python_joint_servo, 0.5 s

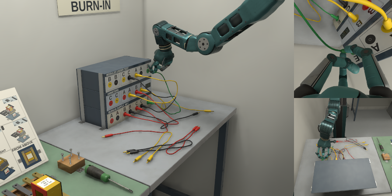R joints 9 44 61 -17 -108 -13, 670 -145 1062, 56 -22 -80, 83 15 54, 19, tips 0 30 106, 11 6 150, -10 6 149. Torso joints 836. Base. Camera -145 1079 1441, 55 -77 -34, -82 -58 -1
arm.servo_j([0.161, 0.772, 1.064, -0.292, -1.882, -0.228])
arm.gripper.move(0.019)
arm.move_thumb(0.000, 0.030, 0.106)
arm.move_index(0.011, 0.006, 0.150)
arm.move_middle(-0.010, 0.006, 0.149)
torso.move(0.836)
base.move(0.000, 0.000, 0.000)

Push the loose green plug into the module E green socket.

arm.servo_j([0.161, 0.786, 1.035, -0.290, -1.868, -0.223])
arm.move_index(-0.010, -0.006, 0.134)
arm.move_middle(0.011, -0.006, 0.134)
